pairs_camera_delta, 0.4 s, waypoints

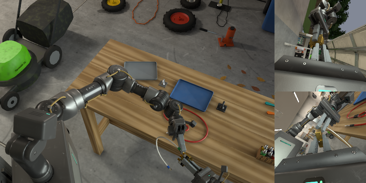R 204 291 1126, -67 -59 45, 58 -3 82, 16. L 194 246 1142, 11 77 -63, 4 -63 -77, 11. Camera 2046, -1 -60 -80

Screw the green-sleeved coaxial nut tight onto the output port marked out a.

R: position x=+0 y=+0 z=+0 rotation rx=-0.1 ry=-0.2 rz=+1.0 grip=-16 | L: position x=-2 y=-2 z=-8 rotation rx=+28.3 ry=+25.4 rz=-19.3 grip=-3
